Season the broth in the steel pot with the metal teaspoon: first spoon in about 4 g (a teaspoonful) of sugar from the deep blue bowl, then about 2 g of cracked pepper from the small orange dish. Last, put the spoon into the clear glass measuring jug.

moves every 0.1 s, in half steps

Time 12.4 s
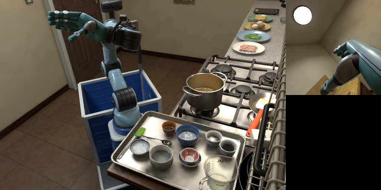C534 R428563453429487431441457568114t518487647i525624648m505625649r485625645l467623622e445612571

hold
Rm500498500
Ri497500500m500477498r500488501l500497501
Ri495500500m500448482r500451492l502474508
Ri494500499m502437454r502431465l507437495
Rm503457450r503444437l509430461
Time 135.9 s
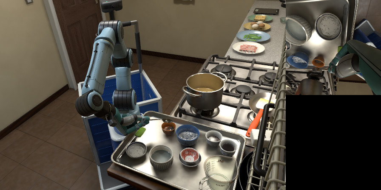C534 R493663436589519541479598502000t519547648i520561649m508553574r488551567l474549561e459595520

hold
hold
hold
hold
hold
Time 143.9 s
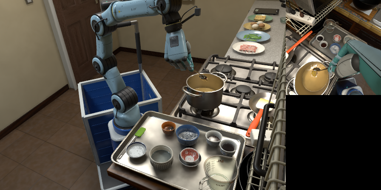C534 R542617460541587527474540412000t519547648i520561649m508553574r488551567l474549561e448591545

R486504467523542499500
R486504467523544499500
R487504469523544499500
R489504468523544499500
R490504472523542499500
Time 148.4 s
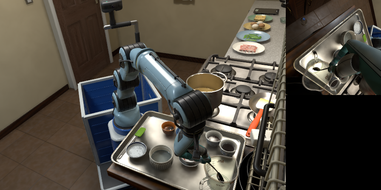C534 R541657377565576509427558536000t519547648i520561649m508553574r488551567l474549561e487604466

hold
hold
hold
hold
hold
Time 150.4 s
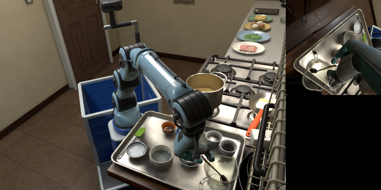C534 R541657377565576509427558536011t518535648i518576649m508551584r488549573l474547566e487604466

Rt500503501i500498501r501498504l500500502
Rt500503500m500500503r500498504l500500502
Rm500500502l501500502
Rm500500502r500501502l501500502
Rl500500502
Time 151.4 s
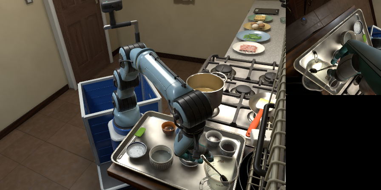C534 R541657377565576509427558536007t518538648i518574650m507552588r489548579l474547571e487604466

hold
R496492502
R491484504
R482470508
R477462512t500498500i500501500
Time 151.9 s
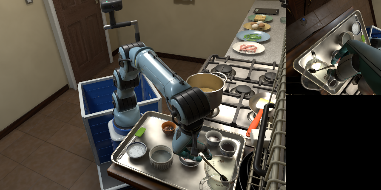C534 R539654378565576509427558536007t518538648i518574650m507552588r489548579l474547571e486604466

R471456514t500495500i499504500
R468454517t500492500i499507500
R462450524t500491500i499509500
R454446534i500507500
R443440545
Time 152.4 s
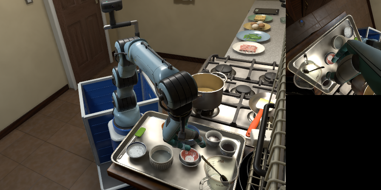C534 R531644383565575509427559536022t518528648i518584649m507552589r489548579l474547571e483600471

R436436555
R436438555
R443444550
R457458537
R469472526
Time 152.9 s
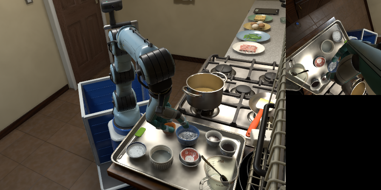C534 R520632392565575509427559536023t518527648i518584650m507552589r489548579l474547571e476593482

R484486513
hold
hold
hold
hold
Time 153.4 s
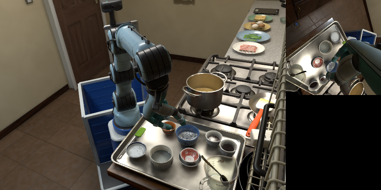C534 R518631394565576509427558536023t518527648i518584650m507552589r489548579l474547571e475592484

hold
hold
hold
hold
hold
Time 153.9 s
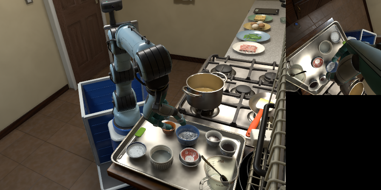C534 R518631394565576509427558536023t518527648i518584650m507552589r489548579l474547571e475592484

hold
hold
hold
hold
hold
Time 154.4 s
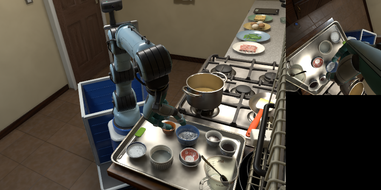C534 R518631394565576509427558536023t518527648i518584650m507552589r489548579l474547571e475592484

hold
hold
hold
hold
hold
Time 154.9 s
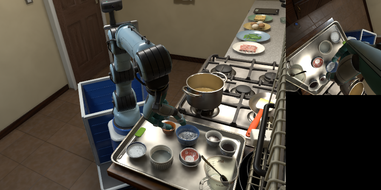C534 R518631394565576509427558536023t518527648i518584650m507552589r489548579l474547571e475592484

hold
hold
hold
hold
hold
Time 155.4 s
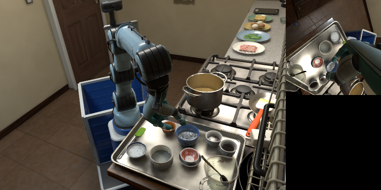C534 R518631394565576509427558536023t518527648i518584650m507552589r489548579l474547571e475592484

hold
hold
hold
hold
hold
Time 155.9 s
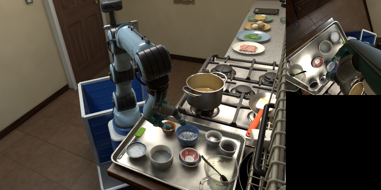C534 R518631394565576509427558536023t518527648i518584650m507552589r489548579l474547571e475592484

done
